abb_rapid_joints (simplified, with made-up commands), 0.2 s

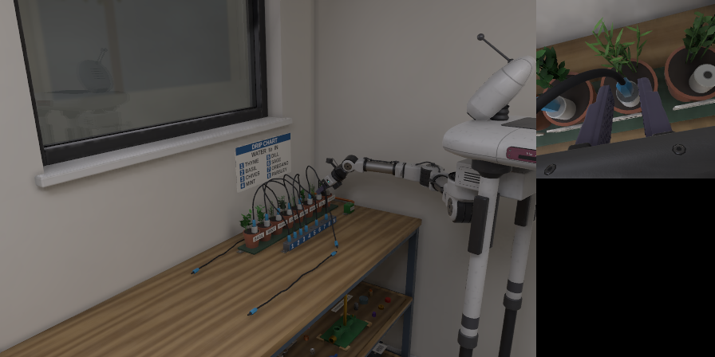R joints 46 90 -88 68 80 -47 13, 1015 -102 980, 69 15 -71, 21 -98 0, 26. Torso joints 647. Base. Camera -434 1386 1660, 75 -60 -28, -63 -77 -3
MoveAbsJ [46.4,90.2,-88.5,68.4,80.0,-47.4,13.4], v10, fine, tool0;
g_MoveTo 25.7;
Set_torso [647.0];
Set_base [0.0,0.0,0.0];

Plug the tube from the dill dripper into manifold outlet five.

MoveAbsJ [50.3,90.8,-88.3,74.5,78.7,-48.3,16.3], v150, fine, tool0;
Set_base [0.1,0.1,0.0];
